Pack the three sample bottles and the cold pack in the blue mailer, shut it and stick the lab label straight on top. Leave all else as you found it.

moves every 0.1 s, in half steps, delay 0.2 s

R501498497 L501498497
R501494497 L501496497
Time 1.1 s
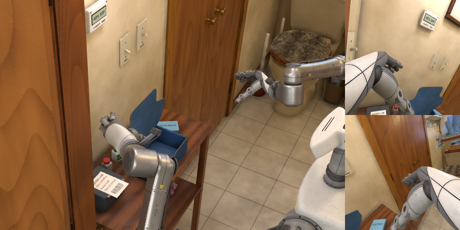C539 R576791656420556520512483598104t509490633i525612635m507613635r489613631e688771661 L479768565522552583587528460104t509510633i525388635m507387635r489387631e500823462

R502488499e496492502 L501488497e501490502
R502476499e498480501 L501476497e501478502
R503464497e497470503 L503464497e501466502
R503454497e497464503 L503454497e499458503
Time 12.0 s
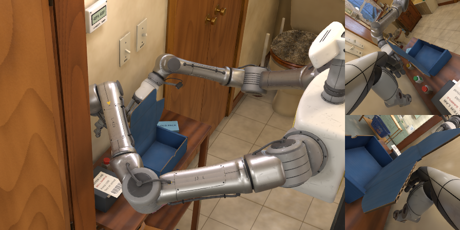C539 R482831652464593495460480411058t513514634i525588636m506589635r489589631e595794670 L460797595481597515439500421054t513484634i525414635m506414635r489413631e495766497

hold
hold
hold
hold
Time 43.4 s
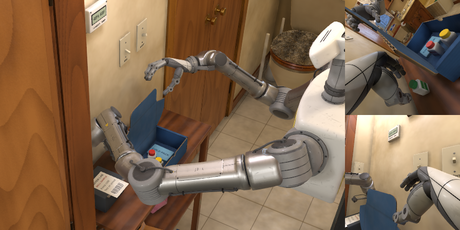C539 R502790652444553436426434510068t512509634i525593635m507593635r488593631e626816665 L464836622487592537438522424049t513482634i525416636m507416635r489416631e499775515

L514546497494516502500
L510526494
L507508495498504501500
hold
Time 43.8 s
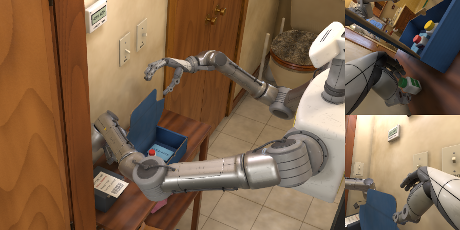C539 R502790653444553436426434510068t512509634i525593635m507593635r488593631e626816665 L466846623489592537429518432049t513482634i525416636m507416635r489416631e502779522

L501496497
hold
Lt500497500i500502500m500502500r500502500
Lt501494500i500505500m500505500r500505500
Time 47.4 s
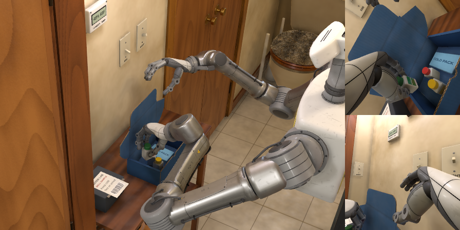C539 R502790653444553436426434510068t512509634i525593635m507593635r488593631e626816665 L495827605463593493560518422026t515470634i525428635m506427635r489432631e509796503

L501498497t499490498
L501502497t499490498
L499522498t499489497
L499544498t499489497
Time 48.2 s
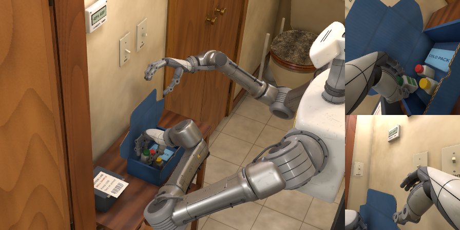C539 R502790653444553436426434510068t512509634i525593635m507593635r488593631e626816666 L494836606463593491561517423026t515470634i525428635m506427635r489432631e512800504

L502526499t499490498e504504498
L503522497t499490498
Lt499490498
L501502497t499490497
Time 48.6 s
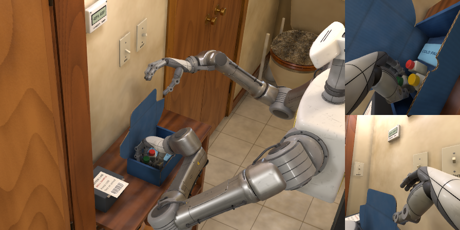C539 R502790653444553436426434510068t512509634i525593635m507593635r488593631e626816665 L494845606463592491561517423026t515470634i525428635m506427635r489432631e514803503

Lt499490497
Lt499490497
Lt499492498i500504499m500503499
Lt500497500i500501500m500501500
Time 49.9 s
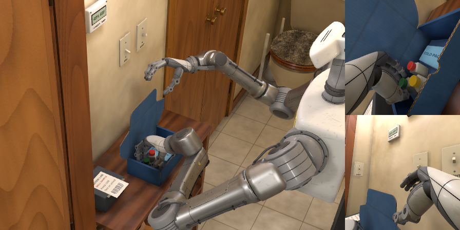C539 R502790653444553436426434510068t512509634i525593635m507593635r488593631e626816665 L495842606463593494563520425034t515474634i525424635m506423635r489428631e514803503

L553456530523488482500e517518530
L564468541526486479500t500501500e529530538
L568480546528484478500e539538542
L568486546528484478500e545538540
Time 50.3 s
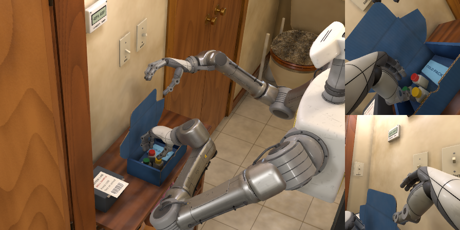C539 R502790652444553436426434510068t512509634i525593635m507593635r488593631e626816665 L504831612473596506571524434036t514475634i525423635m506423635r489422632e518807508

L568494544528486478500e550540538
L567504542527488480500e552540533
L558510537524488484500e550536527
L547512530518490486500
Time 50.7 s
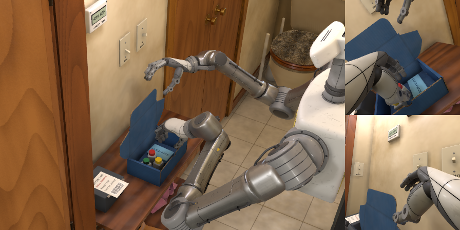C539 R502790653444553436426434510068t512509634i525593635m507593635r488593631e626816665 L517829621485597521580524446037t514476634i525423635m506423635r489422632e525813514

L528508516511494491500
hold
hold
hold
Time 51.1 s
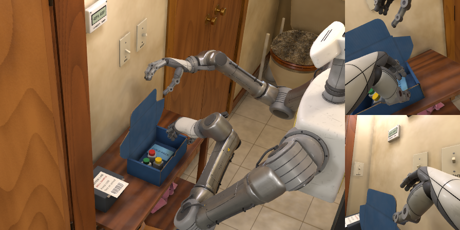C539 R502790653444553436426434510068t512509634i525593635m507593635r488593631e626816665 L527831628493594532586522454037t514476634i525423635m506423635r489422632e534819519

hold
hold
L500500496
hold
hold
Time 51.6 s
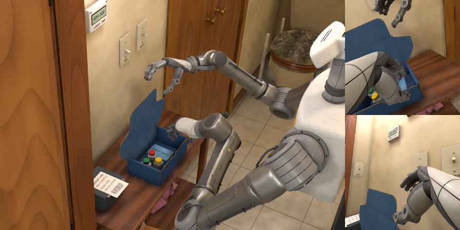C539 R502790653444553436426434510068t512509634i525593635m507593635r488593631e626816665 L527831628493594533586522455037t514476634i525423635m506423635r489422632e534820518

hold
R499506492t500503500i500496500m500496500r500496500 L501508497t500497500i500502500m500503500r500504500
R495514489t501504500i500495500m500495500r500495500 L501518497t501496500i500504500m500505500r500505500
R494518485t501504500i500495500m500495500r500495500 L501522497m500505500r500505500
R496516484501500502500t501504500i500495500m500495500r500495500 L499518498t500497500i500504500m500505500r500506500
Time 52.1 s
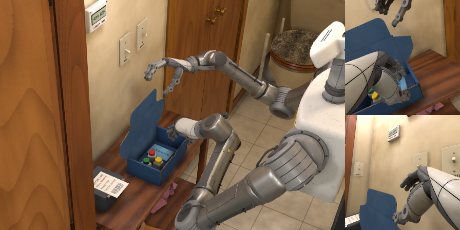C539 R502790652444553436426434510067t512509634i525592635m507592635r488593631e626816665 L527832628493594533586522455036t514475634i525423635m506423635r489423632e534820518

R497516486502500504500t501504500i500495500m500495500r500496500 L499514498t500497500i500504500m500505500r500506500
R497514488502498506500t501504500m500497500 L501512497i500504500m500505500r500506500
R497512488501498508500t500501500i500499500 L501510497t500497500i500504500m500505500r500506500
R497512488502498510500t500507500i500496500m500498500 L501508497t500497500i500504500m500505500r500506500
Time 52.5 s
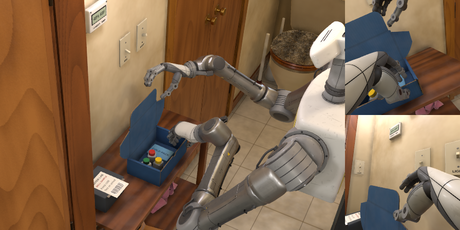C539 R500794650443552436427433510055t513514634i525585635m507585635r488586631e626818663 L527837628493594533586522455026t515471634i525428635m506430635r489430632e536821517

R495514489504498509500t500502500i501500500m499500500 L501506497t500497500i500504500m500505500r500506500
R495512489504498509500t500505500i500497500m500499500 L501506497t501497500i500504500m500505500r500506500
R498510490505496513500t500498500i500502500m500501500 L501504497t501496500i500504500m500505500r500506500
R499512492508492520500i500501500 L501504497i500504500m500505500r500505500
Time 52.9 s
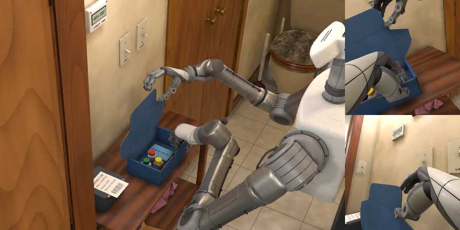C539 R499797648441550436431428508047t513520634i525582635m507583635r488585631e626820660 L527839628493594533586522455017t516468634i525434635m506436635r489438632e537822516

R501512493512488530500 Lt501496500i500504500m500505500
R504510494515484537500 Lt501496500i500504500m500504500
R508506493519482540500 Li500505500
R511504491521482541500 Lt501496500i500505500
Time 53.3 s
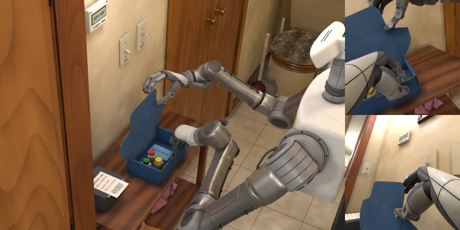C539 R499800647438545436441419500049t513518634i525583635m507584635r488585631e624822657 L527840628493594533586522455007t516464634i525438635m506443636r489444632e537822516

R513506490522480538500 Li500504500
R511510491526480537500 Lt500500501i500501500r500501499
R509512490528478536500 Lt500493498i499505498m500504498r500503499
R509514490531478535500i501497500 Lt501485494i498509496m500506497
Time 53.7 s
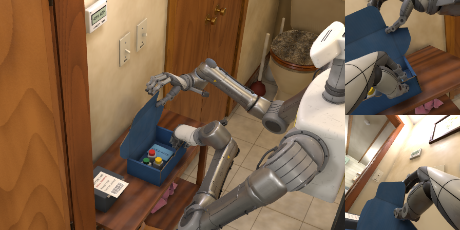C539 R501801646435536433467407483050t513519634i524585635m507584635r488585631e618822652 L527840628493594533586522455001t517460634i525443636m506444636r489444632e537822516

R508518488533478534500 Lt502480492i497511495m499508496r500504498
R508524488534482531500t499495501i501495500 Lt502481492r500504498
R507530486532486526500t499493501 Lt502481492i498512495m499508496
R505534487530490520500t499492501i501493500 Lt502481492
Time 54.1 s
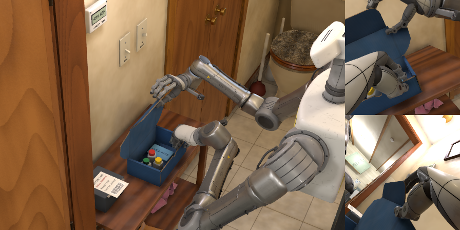C539 R503803644436533431494408461047t514522634i524587636m507584635r488585631e611819653 L527840628493594533586522455000t517459634i525444635m507445636r489445632e537822516

R503532490522496511500t499493500 Lt501481492
R500524494t499493500i501493499 Lt501481493
R500504500500502496500i501494499 Lt501481493r500503499
R502482504492504490500t499495500i500494499 Lt501480493
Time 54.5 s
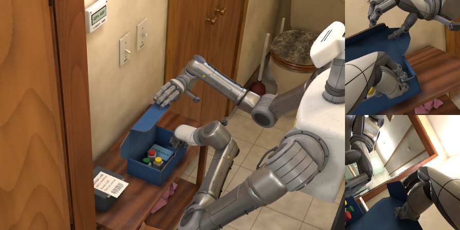C539 R504809643435535433511417446049t513519634i525585636m507584635r488585631e608817654 L527840628493594533586522454000t517459633i526444635m506445635r489445631e537822516

R504472509482508482500i500495500 Lt501480492
R506470515474514474500 Lt501480492m500507497
R509472516473518472500t500504500i499498500m500499500r500497500 Lt501480492
R507476512477516475500t501510499i499498499m500498499r500494500 Lt501480492i496511495
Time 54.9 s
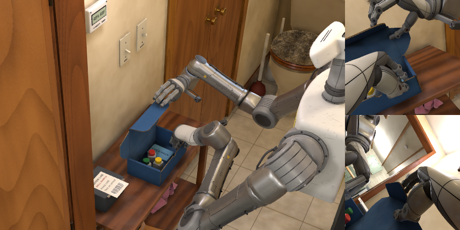C539 R504807644436535432504413451053t513514634i525582635m507584635r488585631e610818654 L527840628493594533586522455000t517459634i526444635m506445635r489445631e537822516

R505486507485510485500t501504500i500503500m500499500r500500501 Lt501480492
Rm500501500r500502500 Lt501480492
R501498497 Lt501480492
Lt501480492
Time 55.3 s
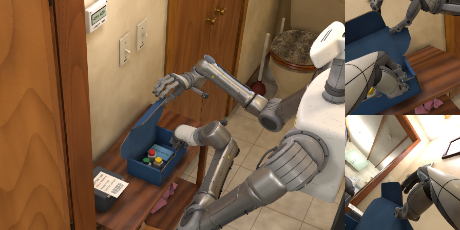C539 R505802647435535433485407466045t514520634i525580635m506582635r488581631e616821653 L527840628493594533586522455000t517459634i525444635m506445636r489445632e537822516

Ri500501500 Lt501480492
Lt501480492
Lt501480492
R500498496 Lt501480492
Lt501480492
Lt501480492
Lt501480492
Lt501480492
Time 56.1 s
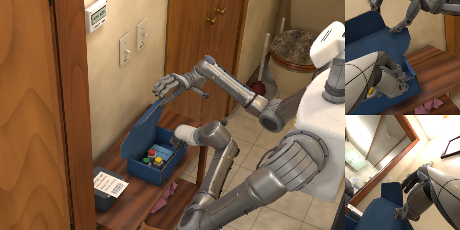C539 R505802647435535433485407466049t513518634i525584635m507584635r488584631e616821653 L527840628493594533586522454000t517459634i524444635m506445636r489445632e537822516

R505496502499502498500t500501500r500498500 L501496497t500490497i499505498m500504498r500502499
R509490511496504495500t500505499i500497500m500499500 L501494497t500499500i500501500m500501500r500501500e490494502
R512486519494506492500t500501500i500499500r500499500 L501480497t500501500i500499500m500499500r500499500
R513484521494506490500t500502500i500499500r500499500e518496518 L501460497
R513486516497504493500t500507500i499496500m500498500 L501442493493500503500t500500499i500499499m500499499r500498500
R513490512504500498500t501513498i499493499m500496499 L501436482477502507500i500498500m500498500r500498500
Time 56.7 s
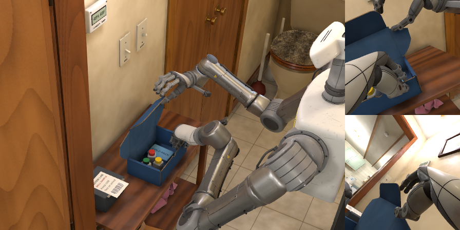C539 R507801649434536434481407469045t514521634i525582635m506583635r488582631e618822654 L527839628493594533586522455001t517461634i525443636m507444636r489445632e536821516

R513494510513494505500t500498500i500499500m500499500 L499434472464506508500t499505500i500493500m500492500r500492500
R512494508520488511500i501503500 L494434464455514506500t499508501i500490501m500488500r500492499e451444550
R509494507526486515500 L489436457450524499500t498511500i500488500m500488499r500488500e445436540
R509498505528484516500 L484440455451532492500t498511500i500488500m500488500r500488500e445438525
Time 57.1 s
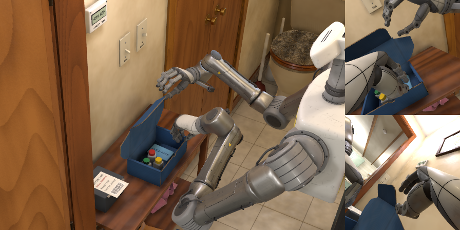C539 R509800653435539435479408467034t515529633i524577635m506580635r488582631e620820657 L527827625490597521585519450004t517462634i524441635m507441636r489441632e531816523

R508498503530484516500 L479444454458540487500t498511500i500489500m500489500r500487500e447442507
R508498503529484514500 L476448456466544486500t498510500i500489500m500489500r500489500e434430486
R508498503529484514500 L474454457472548485500m500493500r500492500e420412468
R506502504527484513500 L472460458477550486500t500502500e416400452
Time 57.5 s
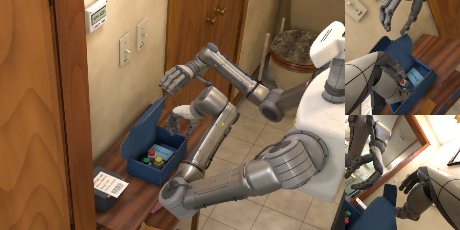C539 R511800655437545436495416446044t514521634i525581635m506581635r488582631e615814664 L523814614496599487569494428036t514477634i524424635m507424635r489424631e517801526

R505502507527484513500 L471466460482554488500e423394445
R504502505529484514500 L470472463485554491500e445416445
R504502505529484514500 L470478465490556496500e464442450
R505502502529484512500 L471484466493556499500
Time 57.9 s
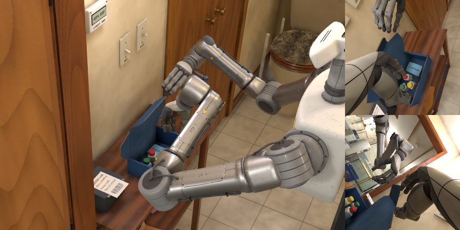C539 R512800656439550438508426433045t514521634i525581635m506581635r488582631e613810667 L518807606497597474542478412046t513480634i524419635m507419635r489418631e504785519

R504504505531484511500 L470486469496556500500
R503504503531484511500 L469490472499556503500
R503504501531484511500 L468494474500556506500
R503502501531486511500e486468519 L468496474501556508500e496490463
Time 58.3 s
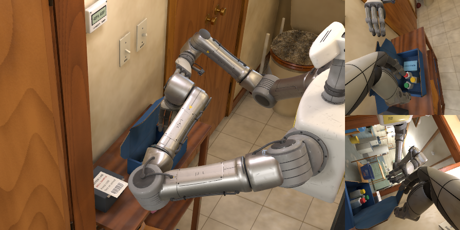C539 R513802658441557443523444421045t514521634i525581635m506581635r488582631e609804670 L512804600487595471504472404045t514480634i524418635m507419635r489418631e499776509

R503502501532486509500e494462528 L467498477503556507500e501500465
R503502503532486509500 L468500479504556509500e501502465
R503504503532488509500 L466502479506556510500
R503504501532488509500e497472519 L466502479506556510500
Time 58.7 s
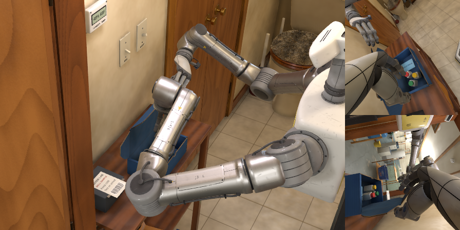C539 R513804659442565451537467413045t514521634i525581635m506581635r488582631e607797676 L503803595471594483463472411045t514480634i524418635m507419635r489418631e497773499

R502502499533488506500e502464527 L465504482507554512500
R504500498533490506500e502464527 L465504484509554511500
R506502500533490506500 L463504483509556511500
R504500498535492505500 L461502484508556510500
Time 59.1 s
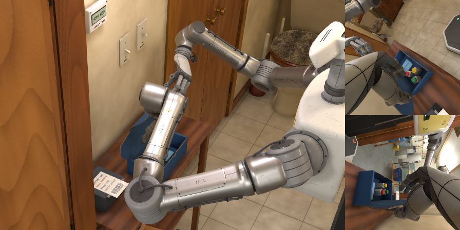C539 R513805660442571460545487412045t514521634i525581635m506581635r488582631e608793679 L496804593461592499437472428045t514480634i524418635m507419635r489418631e497771494

R504500498536492503500 L462504485508556510500
R505498496535494501500 L460504486510556509500
R505498496532494500500 L458506487510556509500
R505498496532494500500e494476511 L458504487512556508500
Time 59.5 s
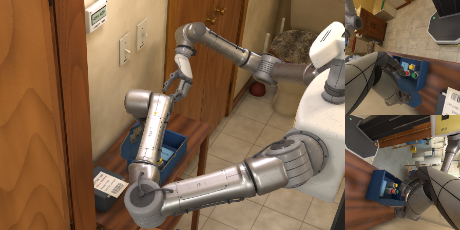C539 R514806661442577474550510414045t514521634i525581635m506581635r488582631e609789682 L488804591458588521415470456045t514480634i524418635m507419635r489418631e497769488

R506498498530496499500e495468515 L461504490511552506500
R506498498523496499500e495468515 L466504490509546505500
R504496498515498500500 L476500495506532504500
R504498498 L490500497503516503500
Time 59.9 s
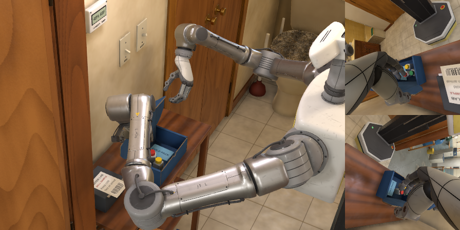C539 R514806661442581490554529421045t514521634i525581635m506581635r488582631e608784685 L480806589466584543406468489045t514480634i524418635m507419635r489418631e497768486

hold
L502498499
hold
hold
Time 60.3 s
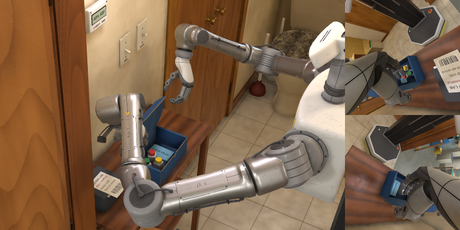C539 R515806661442582495554534423045t514521634i525581635m506581635r488582631e609782686 L477806589472582550406467502045t514480634i524418635m507419635r489418631e497768487

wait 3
R494512500500498500500t501504500i500497500m500497500r500497500 L501512508t501495500i500502500m500503500r500503500
R483524501501496497500t501505500i500496500m500496500r500495500 L500526515500498500500t501494500i500504500m500505500r500505500
R477530501i500496500m500495500 L495532519m500505500r500505500
R478528498500498500500t501504500i500496500m500496500r500495500 L492530516500498500500t501496500i500504500m500505500r500505500
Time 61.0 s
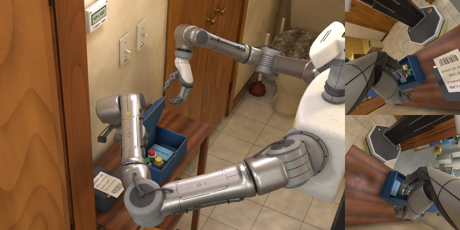C539 R514808661443582495555534424041t514523634i525580635m506580635r488580631e608782686 L477808590472582550406467502042t514478634i524419635m507420635r489420631e497768488

R483526496i500496500m500496500r500496500 L495526513502498499500t501496500i500504500m500505500r500505500
R489522494496504502500t500503500i500496500m500496500r500496500 L499520509503496497500m500505500r500505500
R498514494494508500500t500503500i500496500m500496500r500496500 L504512505504492494500t501496500i500504500m500505500r500505500
R505504496490510502500t500503500i500496500m500496500r500496500 L508504499506490493500t501496500i500504500m500505500r500505500
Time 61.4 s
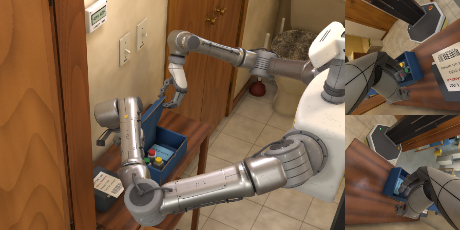C539 R509814661443582494556533424031t515527634i525575635m506574635r488574631e604784683 L475814594472582550405467500030t515472634i524425635m507427635r489426631e497771492

R508500494487510501500t501503500i500496500m500496500r500496500 L509500496508490493500m500505500r500505500
R510500494487512501500t501503500i500496500m500496500r500496500 L511498495509490490500t501496500i500504500m500505500r500505500
R511500491487514501500t501503500i500496500m500496500r500496500 L514500497508486488500t500501500i500504500m500505500r500505500
R511498489486516502500t501504500i500496500m500495500r500496500 L516500496508484488500m500505500r500505500
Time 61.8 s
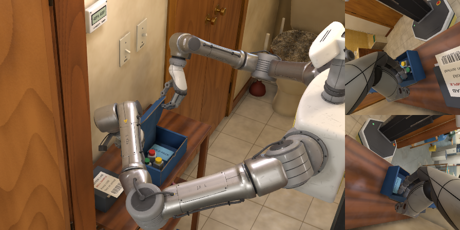C539 R509815660443582492551527418023t515530634i525570635m506569635r488569631e606786682 L476815594473581551404473492021t515468634i524429635m507433635r489433631e499774490

R512498487483518501500i500496500m500495500r500496500 L518500497512482487500i500504500m500505500r500505500
R515500483481522501500t500499500i500496500m500495500r500496500 L521498498514478486500i500504500m500505500r500505500
R515500479478528500500i500496500m500495500r500495500 L526500500513472484500i500504500m500505500r500500499
R515500474477534501500i500496500m500495500r500501500 L529498503514466481500i500504500m500505500
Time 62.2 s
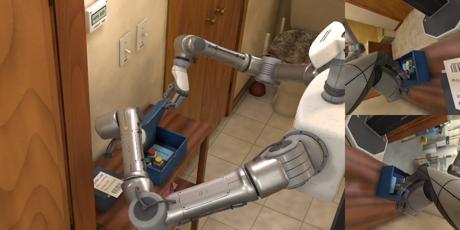C539 R511815658441580490540518410015t516533634i525565635m506563635r489564631e610790682 L479816594474580554404483479018t515471634i524434635m507439635r489438632e501778486

R514498471479538502500i500495500m500495500r500502500 L531498507513460484500i500504501r500499500
R511498468482542503500i500495500m500495500 L530500509513458488500i500504501r500499500
R506500467488544507500i499495500 L529500512511456495500i500506500
R505502470495544509500t501508498i499499499m500500499r500499500 L527500513512456502500t501492499i500503499m500501500r500501500
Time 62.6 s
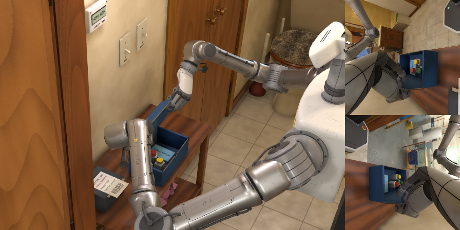C539 R514815652438578495512503401013t515528635i525558635m506556635r489565631e621800679 L485816595468578553413497451015t515473635i524439636m507445636r489437631e506786477

R501502471498544512500t502517496i498496497m500499498r500498499 L526500515511456506500t502484497i499506497m500504498r500501500
R499500472501546513500t502524494i498493496m500497498r500497499 L523500519510456509500t502477494i499508496m499506497r500502499
R497500471503546512500t502522494i499492497m500495498r500497499 L521500520507454508500t502477493i499509496m499506497r500503499
R495500472504546509500t501516495m499493497 L520500522505452507500t501481494i499507497m499508496
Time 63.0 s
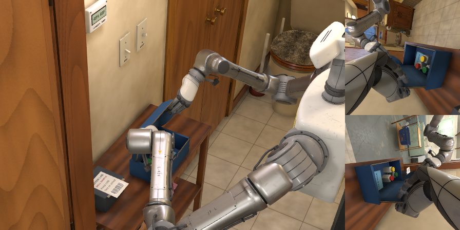C539 R514816648435575510484500401005t516534633i524554633m507556634r489564631e627807675 L488816597453575547429500429006t516468634i524445634m507446635r489438631e511793475

R490500471502546506500t500514495i499493497m499490495e482558425 L518500523502452506500t500484495m500511495r500501500
R489500474503546503500t500515495m499490495r500499500 L514498524502454504500t500485495i498506498r500501500
R488498477503544501500t500515495i498493497 L511500521499458503500t500483495i498507498e546558576
R488498481503538501500t500516495m499492497 L509500518499464503500t500483495
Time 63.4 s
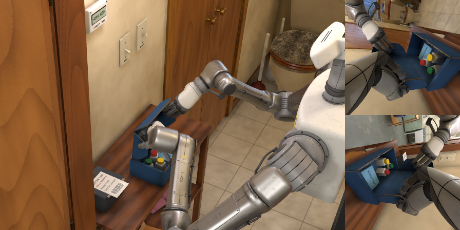C539 R513816644438572532454500411000t517538633i524552633m506555634r489561630e629818663 L491816601438572531456500410000t516463633i524449633m508447635r489440630e521808483

R493498488503522501500t500516495r500499500 L507500512499478503500t500482494m497508496r500501500
Rt500516495m500493497 L504500505t500482494i499506497
R501498497t499513496i500494498m500494497 Lt500482494
R501498497500500500500t499511496i500495498m500495497 Lt500482494r500501500
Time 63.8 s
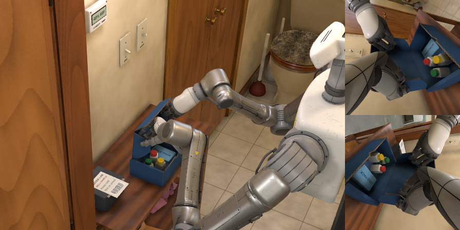C539 R511816642446571545436500423000t516538633i523552633m506553635r489560630e623825651 L492815603432572517475500403000t516464634i523450633m507449635r489441630e528817495

R503500497501500502500t498510497 L504500498502500504500t499488496i500503498m500505497r500500501
R512508493505500513500t498510497i499496498 L512506493507500512500t499486496i499504498m500506497r500501500
R523514486512500525500t498512496i499496498 L521514489512500525500t499484495i499506498
R530522483518500534500t499514495i499495498 L531522485516500534500t499482494i499507497m499507496r500502499
